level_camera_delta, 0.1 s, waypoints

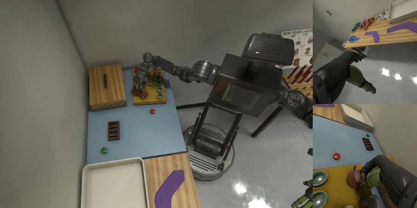R -99 1121 862, 2 100 -5, -58 -3 -82, 5, tips 14 32 124, 25 53 126, 6 53 124, -11 43 56, -22 42 51. L 591 892 136, 1 100 0, 66 -1 76, 96, tips 15 12 123, 21 -106 124, 4 -106 125, -13 -107 122, -28 -104 102. Base. Camera 1236, 0 84 54, 100 0 0

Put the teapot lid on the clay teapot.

R500508500500500500495t503514496i497491497m500495498r501500500l501499501 L500500499500500500500 B500500500
